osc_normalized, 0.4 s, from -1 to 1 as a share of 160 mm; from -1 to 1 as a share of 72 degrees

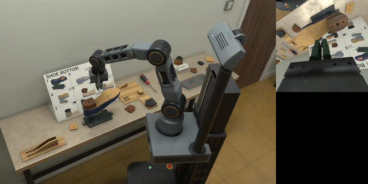R 451 -185 269, -1 0 -100, 97 23 -1, 8. Base. Camera 423 999 1293, -12 -74 -67, -99 10 7

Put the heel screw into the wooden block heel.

[0.327, 0.156, -0.234, -0.002, 0.006, 0.071, 0.99, 0.000, 0.000, 0.000]
